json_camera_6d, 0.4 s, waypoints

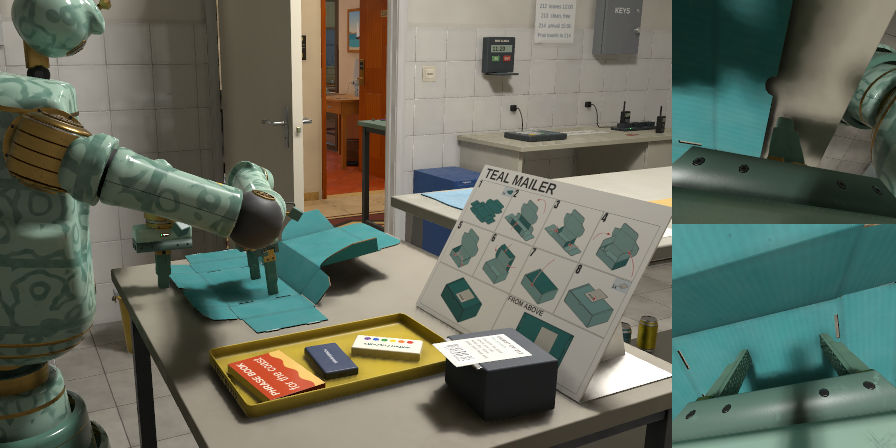R -150 118 1422, 10 95 29, 43 22 -87, 96. L -356 119 1416, -3 97 24, -89 8 -44, 0. Base. Camera 478, 0 -97 -25
{"right": {"position": [-0.150, 0.118, 1.422], "rotation": [0.896, -0.208, 0.392, 0.433, 0.220, -0.874], "gripper": 0.096}, "left": {"position": [-0.356, 0.119, 1.416], "rotation": [0.445, 0.226, -0.866, -0.895, 0.079, -0.439], "gripper": 0.000}, "base": [0.000, 0.000, 0.000]}

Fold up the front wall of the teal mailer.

{"right": {"position": [-0.151, 0.126, 1.425], "rotation": [0.895, -0.203, 0.396, 0.436, 0.223, -0.872], "gripper": 0.096}, "left": {"position": [-0.344, 0.119, 1.425], "rotation": [0.430, 0.228, -0.874, -0.902, 0.074, -0.425], "gripper": 0.000}, "base": [0.000, 0.000, 0.000]}
